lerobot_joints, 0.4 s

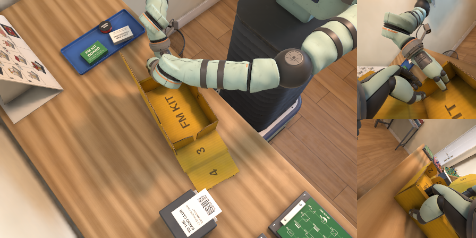R joints 39 38 -35 98 88 -79 -14, 481 -110 28, 12 -3 -99, 22 98 0, 4, tips 12 31 102, 17 47 104, 3 48 103. L joints 88 16 -80 51 137 -65 -38, 532 -95 102, 0 0 -100, 10 100 0, 14, tips 13 -27 105, 18 -52 105, 3 -55 106. Torso joints 286. Base. Camera 816 345 979, -25 -31 -92, -76 65 -1
{"right_j1.pos": 38.8, "right_j2.pos": 37.7, "right_j3.pos": -35.4, "right_j4.pos": 98.0, "right_j5.pos": 88.2, "right_j6.pos": -79.2, "right_j7.pos": -13.7, "right_grip.pos": 5, "right_thumb_x.pos": 12.2, "right_thumb_y.pos": 31.0, "right_thumb_z.pos": 102.4, "right_index_x.pos": 17.0, "right_index_y.pos": 46.7, "right_index_z.pos": 104.0, "right_middle_x.pos": 3.2, "right_middle_y.pos": 47.7, "right_middle_z.pos": 103.3, "left_j1.pos": 87.9, "left_j2.pos": 16.3, "left_j3.pos": -79.8, "left_j4.pos": 51.1, "left_j5.pos": 137.0, "left_j6.pos": -65.1, "left_j7.pos": -38.2, "left_grip.pos": 17, "left_thumb_x.pos": 12.7, "left_thumb_y.pos": -26.5, "left_thumb_z.pos": 104.6, "left_index_x.pos": 17.7, "left_index_y.pos": -51.7, "left_index_z.pos": 104.9, "left_middle_x.pos": 3.1, "left_middle_y.pos": -54.7, "left_middle_z.pos": 106.5, "t1.pos": 285.6, "forward.pos": 0.0, "left.pos": 0.0, "turn_left.pos": 0.0}

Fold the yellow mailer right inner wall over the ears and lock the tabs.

{"right_j1.pos": 38.7, "right_j2.pos": 37.7, "right_j3.pos": -35.4, "right_j4.pos": 98.3, "right_j5.pos": 88.2, "right_j6.pos": -79.1, "right_j7.pos": -13.5, "right_grip.pos": 0, "right_thumb_x.pos": 16.0, "right_thumb_y.pos": 53.9, "right_thumb_z.pos": 92.3, "right_index_x.pos": 16.9, "right_index_y.pos": 27.5, "right_index_z.pos": 93.5, "right_middle_x.pos": 4.0, "right_middle_y.pos": 41.4, "right_middle_z.pos": 99.9, "left_j1.pos": 87.8, "left_j2.pos": 16.2, "left_j3.pos": -79.8, "left_j4.pos": 50.9, "left_j5.pos": 137.0, "left_j6.pos": -65.1, "left_j7.pos": -38.2, "left_grip.pos": 16, "left_thumb_x.pos": 12.5, "left_thumb_y.pos": -26.4, "left_thumb_z.pos": 104.8, "left_index_x.pos": 17.7, "left_index_y.pos": -51.4, "left_index_z.pos": 105.1, "left_middle_x.pos": 3.1, "left_middle_y.pos": -52.2, "left_middle_z.pos": 105.6, "t1.pos": 285.7, "forward.pos": 0.0, "left.pos": 0.0, "turn_left.pos": 0.0}
